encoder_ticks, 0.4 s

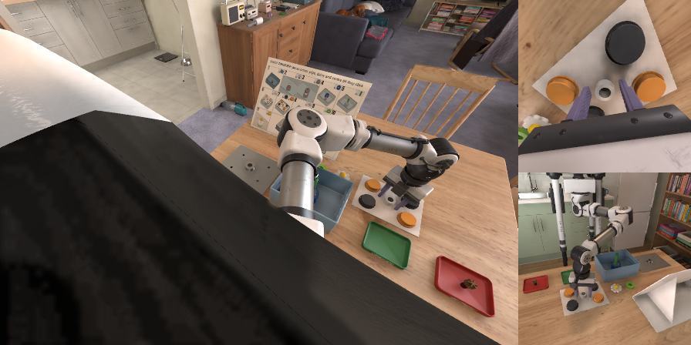R joints -36 96 102 94 -95 -78 -39, 776 -90 18, 0 0 -100, -31 -95 0, 51. Torso joints 553. Base. Camera 230 47 589, 49 39 -78, 62 -78 0
1637,3137,3204,3113,968,1160,1610,51,553,0,0,2048

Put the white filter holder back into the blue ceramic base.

1637,3136,3204,3113,969,1160,1610,14,553,0,0,2048
